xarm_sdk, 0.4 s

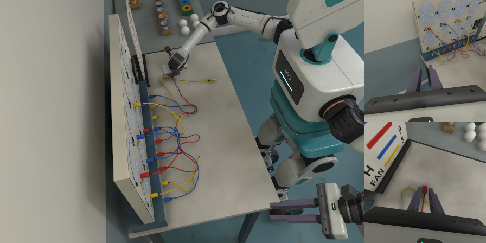R 534 -488 30, 9 -57 -82, -99 -16 1, 24. L 354 433 306, 81 -30 -50, -34 -94 0, 24. Base. Camera 597 626 1087, -5 -59 -81, -98 18 -8
right.set_servo_cartesian([534.0, -487.6, 30.1, 179.5, -35.3, -80.3])
right.set_gripper_position(159)
left.set_servo_cartesian([354.0, 432.5, 306.4, 179.6, -60.1, -19.6])
left.set_gripper_position(159)
base.move(0.0, 0.0, 0.0)

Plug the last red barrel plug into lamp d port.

right.set_servo_cartesian([535.0, -492.4, 19.5, 179.7, -35.2, -80.2])
left.set_servo_cartesian([353.9, 432.7, 306.1, 179.6, -60.2, -19.6])
